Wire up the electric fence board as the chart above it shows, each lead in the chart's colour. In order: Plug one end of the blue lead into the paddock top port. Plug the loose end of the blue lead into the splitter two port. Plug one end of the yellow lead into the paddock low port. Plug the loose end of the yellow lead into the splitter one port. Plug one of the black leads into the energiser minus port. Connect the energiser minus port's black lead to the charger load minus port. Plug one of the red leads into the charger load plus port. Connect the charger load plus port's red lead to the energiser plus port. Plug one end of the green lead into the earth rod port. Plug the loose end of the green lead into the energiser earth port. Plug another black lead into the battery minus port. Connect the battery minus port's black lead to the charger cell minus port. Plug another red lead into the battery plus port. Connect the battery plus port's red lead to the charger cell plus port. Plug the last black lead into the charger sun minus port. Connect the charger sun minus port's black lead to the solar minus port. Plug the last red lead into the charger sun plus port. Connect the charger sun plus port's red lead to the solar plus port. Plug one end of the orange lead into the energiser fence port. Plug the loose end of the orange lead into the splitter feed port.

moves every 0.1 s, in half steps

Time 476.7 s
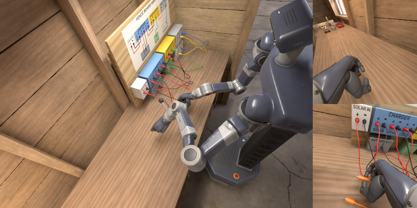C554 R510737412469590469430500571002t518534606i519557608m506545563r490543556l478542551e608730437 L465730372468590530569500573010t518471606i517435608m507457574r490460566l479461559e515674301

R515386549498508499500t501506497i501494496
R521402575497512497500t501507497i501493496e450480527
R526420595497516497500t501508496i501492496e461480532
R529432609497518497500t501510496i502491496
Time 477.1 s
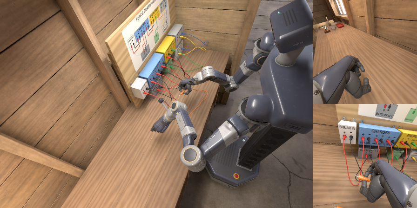C554 R514715427467590470436502577001t518535606i519557607m506545563r490543556l478542551e598726442 L465730372468590530569500573010t518471606i517435608m507457574r490460566l479461559e515674301

R530438612497520497500t501511495i502490495
R530440612497520497500t501507497i501493497
R530440612496520499500t501508496i501492496
R528448602496518499500t501507496i501493496
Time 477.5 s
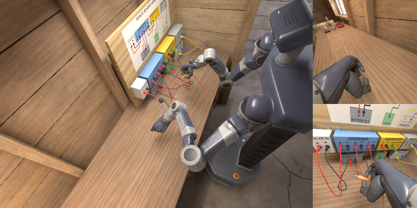C554 R519702452465589473448506585001t518535606i518557608m506545563r490543556l478542551e591722450 L465730372468590530569500573010t518471606i517435608m507457574r490460566l479461559e515674301

R524462585497516497500t501504498i501496498
R520470573497516497500e487478538
R518474572496518499500e506472569
R523482593494526498500e526468590
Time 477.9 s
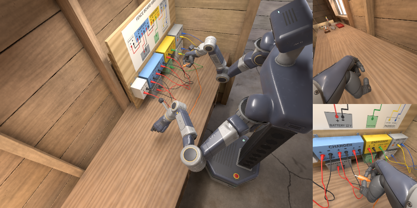C554 R523695469463589475459509591001t518534606i519557608m506545563r490543556l478542551e589716460 L465730372468590530569500573010t518471606i517435608m507457574r490460566l479461559e515674301

R528492617493536497500e529474577
R529506626490542498500e525484545
R527516625490546498500e518492525
R527522621490548498500e514494519
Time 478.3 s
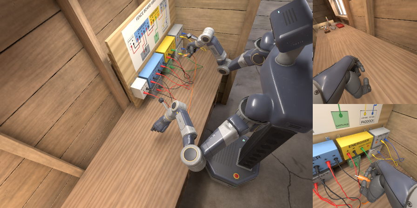C554 R529696496458589480488517598001t518534606i519557608m506545563r490543556l478542551e594712472 L466730373468590530569500573010t518471606i517435608m507457574r490460566l479461559e515674301

R527524621489548500500t500506497i501494497
R526526623490548503500t500507496i501493496
R520528622490548503500t500509496i501492496
R502532617490546503500t501510495i501491495
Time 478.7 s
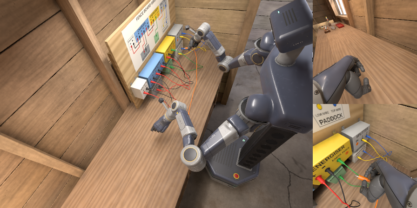C554 R533702523452587488523525594001t518535606i519557607m506545563r490543556l478542551e596709476 L466730372468590530569500573010t518471606i517435608m507457574r490460566l479461559e515674301

R482536609494540504500i502490494
R455538579497524503500t502510495
R437534548500512500500t501512494i502489494e471466512
R439524527502506501500
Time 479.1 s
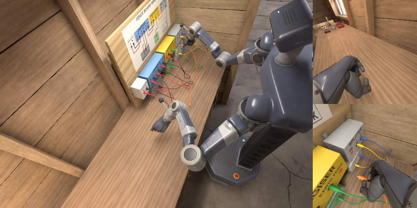C554 R525710542449586494541530586001t518535606i519557607m506545563r490543556l478542551e591702480 L465730373468590530569500573010t518471606i517435608m507457574r490460566l479461559e515674301

R454516518502504501500
R468508509
R483504504
R493500501t501508496i501492496
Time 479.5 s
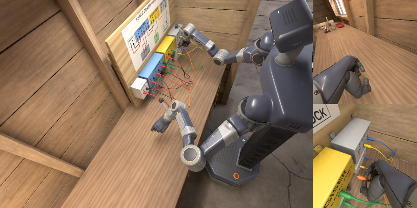C554 R517712545449586496542530586001t518535606i519557608m506545563r490543556l478542551e587698481 L465730372468590530569500573010t518471606i517435608m507457574r490460566l479461559e515674301

Rt501505498i501495498
hold
R501498498
hold
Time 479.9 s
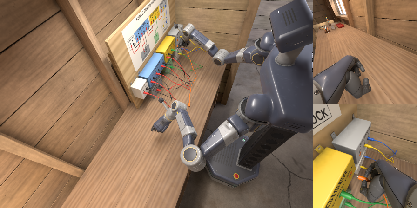C554 R517712545449586496542529586001t518535606i519557608m506545563r490543556l478542551e587698481 L465730372468590530569500573010t518471606i517435608m507457574r490460566l479461559e515674301

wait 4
R501498496
hold
hold
R501498498498502499500
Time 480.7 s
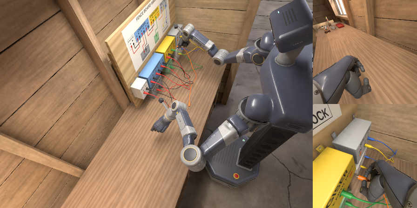C554 R516712545449586496542529586001t518535606i519557608m506545563r490543556l478542551e586698480 L465730372468590530569500573010t518471606i517435608m507457574r490460566l479461559e515674301

R496496500494506489500
R490494503490510481500
R488492502493508486500i501494497
R490496503498504495500
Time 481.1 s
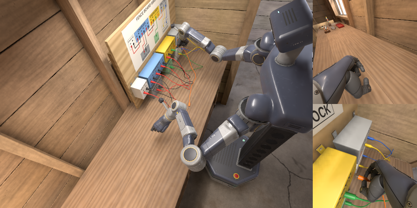C554 R515712545457590494550530582001t518535606i519557608m506545563r490543556l478542551e581689482 L465730373468590530569500573010t518471606i517435608m507457574r490460566l479461559e515674301

R494498504
R497498503500500500500
R497498503
R495498502
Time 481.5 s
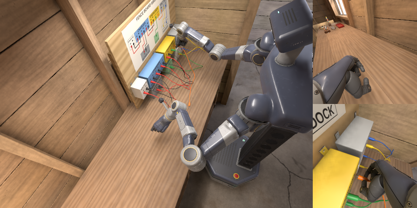C554 R513712546458590494550529581001t518535606i518557608m506545563r490543556l478542551e580687482 L466730372468590530569500573010t518471606i517435608m507457574r490460566l479461559e515674301

hold
R499498502
Rt501507497i501493496
Rt502508496i502492495
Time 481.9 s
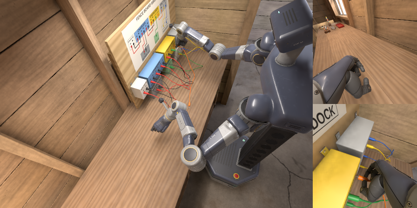C554 R513712546458590494550529581001t517535606i518557608m506545563r490543556l478542551e579686482 L466730372468590530569500573010t518471606i517435608m507457574r490460566l479461559e515674301

R498498499t502512494i502488493l500500501
R494498500t503520487i504481487m500500501r500499501
R487496501t505529479i504474478
R480492501i502473476
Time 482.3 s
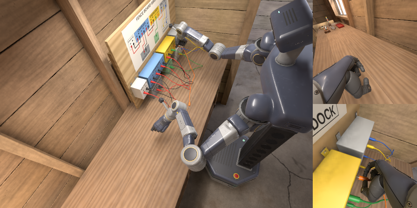C554 R512712547458590494551529581000t515536605i520557608m506545564r490542557l478542551e579685482 L466730373468590530569500572010t518471606i517435608m507457574r490460566l479461559e515674301

R481494499m500500499r500501499
R480492501i507472476
R478492502l500500499
R478492502
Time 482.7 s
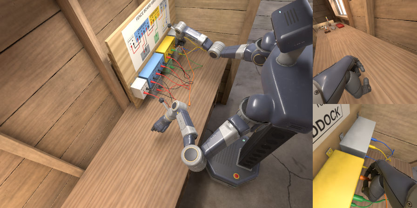C554 R510711547458591493551529581000t514538605i518558608m506545563r490543556l478542551e577682482 L466730372468590530569500572010t518471606i517435608m507457574r490460566l479461559e515674301

hold
hold
hold
R494494500
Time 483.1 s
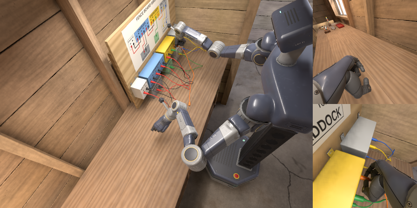C554 R510712547458591493551529581000t513538605i518558608m507545563r490543556l478542551e576681482 L466730373468590530569500572010t518471606i517435608m507457574r490460566l479461559e515674301

R503498499
R507498499
R510498497
hold
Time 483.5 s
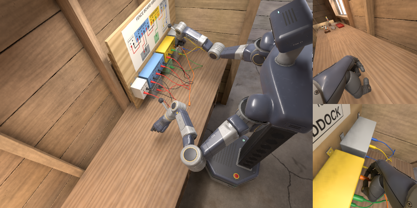C554 R510712547457590494550529581000t515538605i518558608m507545563r490543556l478542551e578684482 L465730372468590530569500573010t518471606i517435608m507457574r490460566l479461559e515674301

Rt507525480i507473478
Rt506522484i506476482m500501499r500501499l500501499
Rt505518488i505479486m500501498r499501498
Rt504517489i504480488
